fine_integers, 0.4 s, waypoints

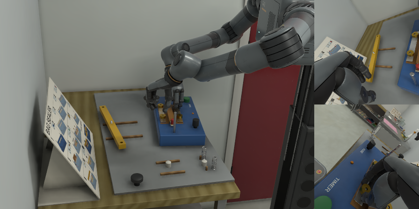R 430 -130 85, 0 0 -100, -12 99 0, 14, tips 11 32 123, 25 62 124, 6 62 124, -13 40 60. L 520 152 208, 0 0 -100, -82 57 0, 28, tips 17 -24 124, 26 -69 124, 6 -69 124, -13 -40 67. Base. Camera 591 1430 840, -4 -90 -44, -100 3 3
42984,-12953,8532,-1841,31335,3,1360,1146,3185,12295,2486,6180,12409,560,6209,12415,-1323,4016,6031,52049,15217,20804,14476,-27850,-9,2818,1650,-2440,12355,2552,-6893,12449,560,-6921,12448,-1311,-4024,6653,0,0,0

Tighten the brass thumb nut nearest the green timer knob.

43012,-12850,8624,2693,31310,-7,0,2538,7474,10001,2299,4242,11592,560,4132,11359,-1322,4115,5772,52015,15236,20726,14445,-27878,-14,2805,1644,-2383,12355,2518,-6936,12451,560,-6945,12447,-1323,-4049,6605,2,-2,2
